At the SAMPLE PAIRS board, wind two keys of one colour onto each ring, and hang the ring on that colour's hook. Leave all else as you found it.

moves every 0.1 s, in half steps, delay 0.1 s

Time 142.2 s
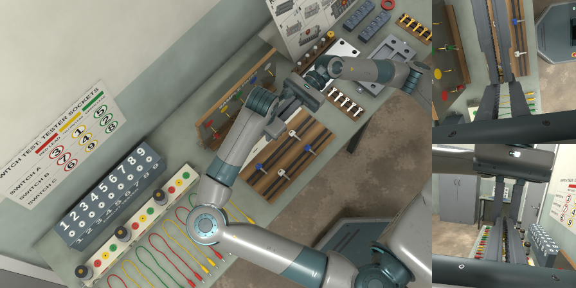C568 R506860408430500429429500570006e629898461 L504872405503600503571500429016e464827328

hold
hold
hold
L502498497
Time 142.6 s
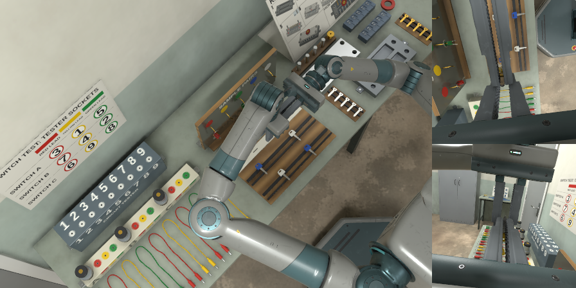C568 R506860408430500429429500570006e629898461 L503872405500600500571500429016e466821331

L502498497500500500484
hold
hold
hold
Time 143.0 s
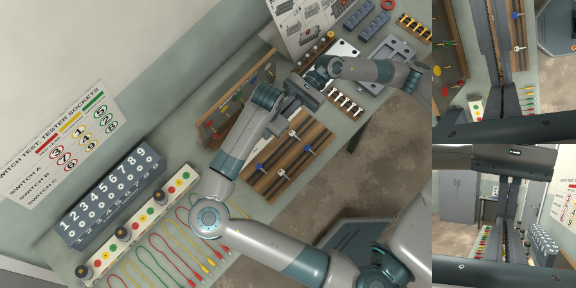C568 R506860408430500429429500570006e629898461 L504872405500600500571500429001e466821331

hold
hold
R503500499498500503500 L501500498507500493500
R504500501497500505500 L503500499515500486500
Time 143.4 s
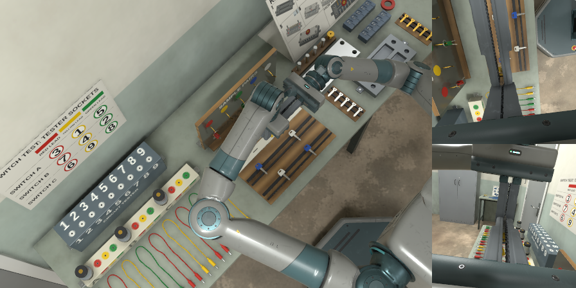C568 R506860408430500429429500570006e629898461 L504872405500600500571500429001e466821331

R504502501493500507500 L501504498528500473500
R504500501490500510500 L501504498538500463500
R506500502487500513500 L502508497548500455500
R506500502484500516500 L503508499552500448500
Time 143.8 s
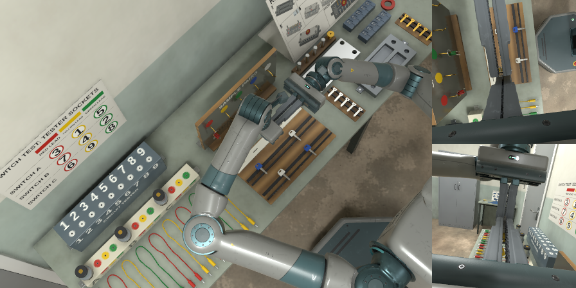C568 R507861408430494429429500570006e630902459 L504872406515598515571500429001e462827322

R508498503484500516500 L504508501556500446500
R509498504484500516500 L505506503557500445500
R508500506484500516500 L508506503557500445500e500618379
R508500506483500515500 L508504506557498445500
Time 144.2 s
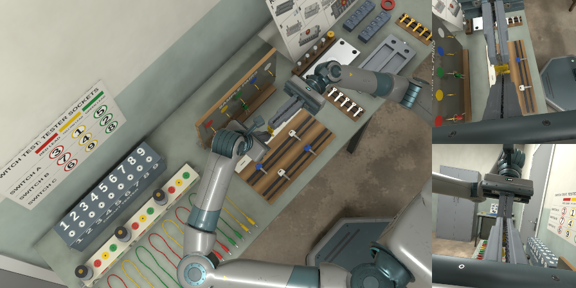C568 R508861409431482430429500570006e630909452 L504874406543580542570500429001e457845302

R508502506483500515500 L508504506557498445500
R508500506482500516500 L510502507557498445500
R508502506483500518500 L510502507557500445500
R508502506483500518500 L510500507558500443500
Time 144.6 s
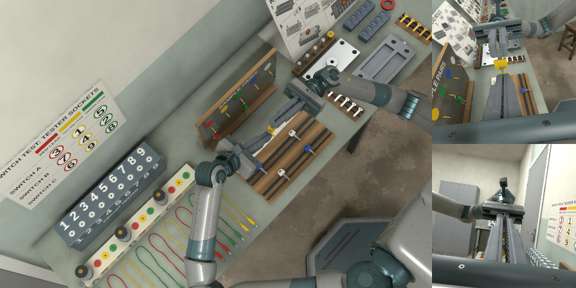C568 R508861410433470432429500570006e630917445 L506875407563546563571500429001e459864284

R508502506484500516500 L509500508558500443500
R508504506484500516500 L509500508558498443500
R508502506484500516500 L510498510558498443500e597666518
R508502506484500516500 L512496508557500445500e617670541
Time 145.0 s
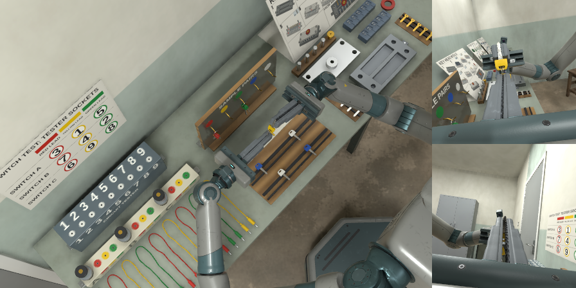C568 R509862411437458435429500570006e628924436 L506875408571503571571500429001e469889278

R508502506485500514500 L512494508555500448500e636668563
R509502504485500514500 L510494507550500452500e649658580
R507502504488502511500 L509496504540500462500e635626579
R506500502490500508500 L508496503529500471500e611590571
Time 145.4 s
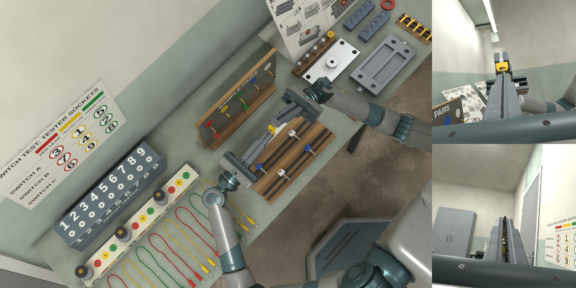C568 R510863412440447439429500570006e626928428 L507875409565463566571500430001e489915285

L506496502518500484500e571552548
hold
hold
hold
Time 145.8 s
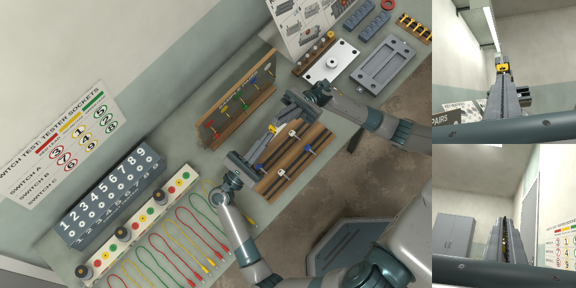C568 R511863412442444441429500570006e625930424 L508874410561450562571500430001e504927294

hold
R503498499502500501514
hold
hold
R502498497500500500500
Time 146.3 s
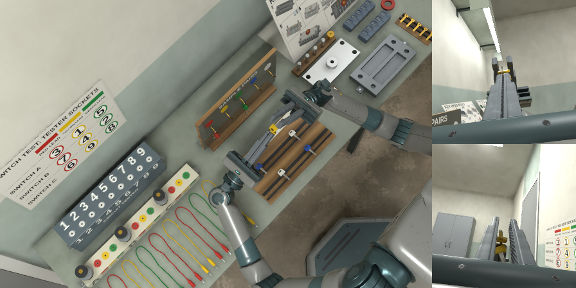C568 R511863412442444441429500570020e625930424 L508874410561450561571500430001e504927294

R502498497
hold
R508504506
R519516518
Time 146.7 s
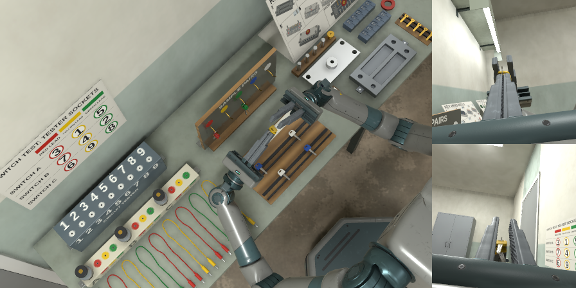C568 R511863412442444441429500570020e625930424 L508874410561450561571500430001e504927294

R540532534507498500500e527500511 L503500499497500505500
R561550546519494501500 L501504503490500510500
R578562553536486500500 L499512509481498521500
R586568551553480500500 L495522514470496530500
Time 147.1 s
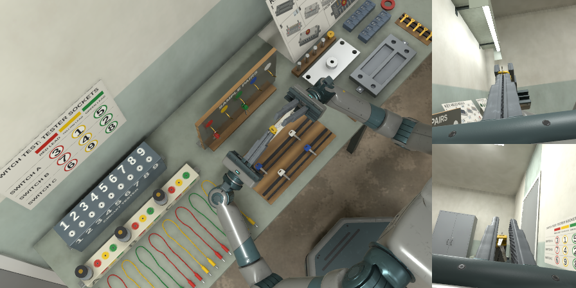C568 R515867417442446439428498570020e629930426 L508875410562452562571500430001e503926293

R588566545567474502500 L493532517460496541500
R585564539574472502500 L488536518453496548500
R583562535577470501500 L484542516450496553500
R580560535577470501500 L480542515447494556500e391378482
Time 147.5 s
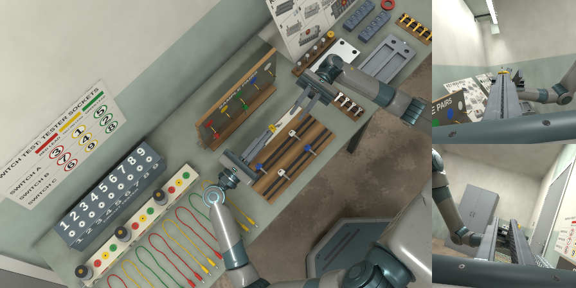C568 R529879424451470418421477556020e636920442 L507879413568478570572501431001e490917289

R577558536578470500500 L478544514447494556500e398372493
R576558535579470501500 L477542513446494558500e409372509
R573556535579470501500 L476542510447494556500e423378528
R570556533579470501500e514412565 L474540509446494558500
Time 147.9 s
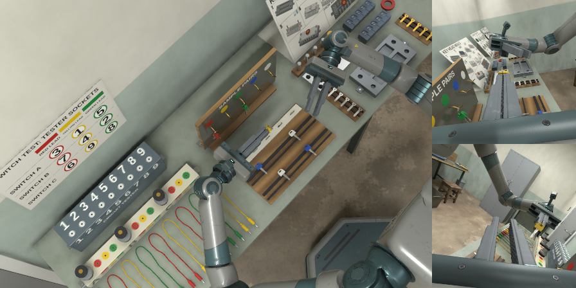C568 R542889430466509406414458528020e638906456 L504887416566520572573504432001e474897287

R565556529578470500500e523404566 L471540507446494558500
R561554527578470500500e528398565 L468538507446494558500
R556552524577470501500e530396559 L467538506447494556500
R550548519577470501500e520412545 L466536508447494556500
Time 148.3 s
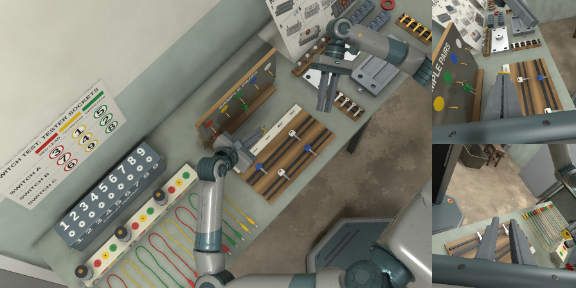C568 R552898435481549415412453493020e642892467 L499894418551560562573508432001e464878294

R541546514577472501500e511420537 L464534507446494558500
R535544505577472501500e500430529 L461532507446494558500
R529540500577472501500e486436524 L457530510446494558500
R522536493577472501500e475436522 L452528513447494556500
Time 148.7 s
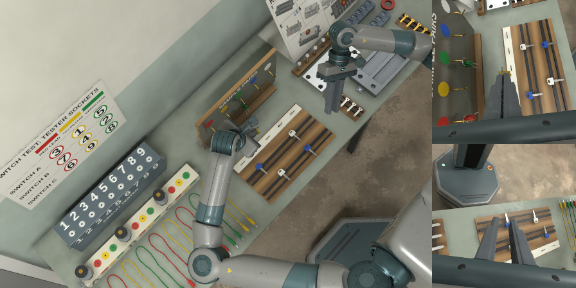C568 R560907437493581441416464460020e645878474 L493900419525588541572511432001e462864311

R517532492574472502500e463446516 L447528522452496552500
R514526490568474503500e455444513 L439528533462496542500
R511520491557478502500e456446511 L439526540474498528500
R507514493543484500500e462448510 L447522542
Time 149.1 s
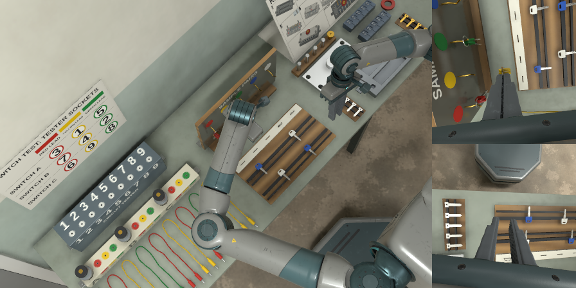C568 R563913437499598479424486436020e641868477 L485905423497599516571513431001e466853331

R504508493529490500500e473458508 L458514537
Re485476504 L468508529
L473508525
L475508522
